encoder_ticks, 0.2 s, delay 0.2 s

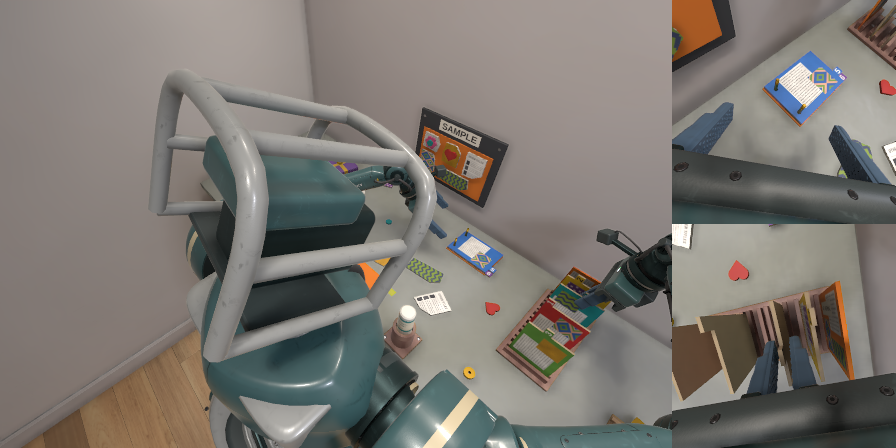R joints 91 44 -88 67 -75 90 -65, 558 -271 129, -6 26 -96, 100 -1 -7, 15. L joints 51 34 -47 92 -110 64 -17, 578 98 84, 39 -58 -71, -83 -56 0, 110. Torso joints 337. Base. Camera -54 -208 774, 42 53 -73, 75 -66 -4
3078,2543,1051,2813,1191,3070,1313,15,2626,2440,1518,3091,797,2777,1854,110,337,0,0,2048

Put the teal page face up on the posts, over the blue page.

3078,2543,1051,2813,1191,3070,1313,0,2626,2440,1518,3091,797,2777,1854,110,337,0,0,2048
